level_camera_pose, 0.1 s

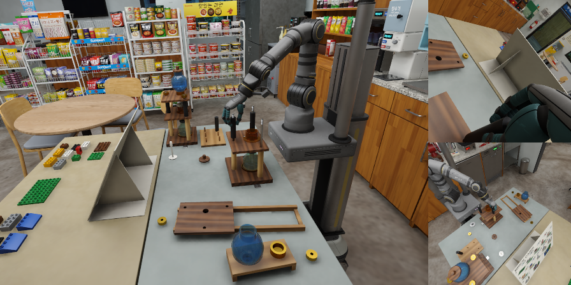R 54 382 898, -2 100 2, -95 -2 -30, 14, tips 13 25 104, 17 51 105, 3 52 105. Base. Camera 615, -2 46 89, 100 5 0
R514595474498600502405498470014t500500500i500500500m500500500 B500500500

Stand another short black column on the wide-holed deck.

R514599475498600502405498470001t500505499i501498500m500496499
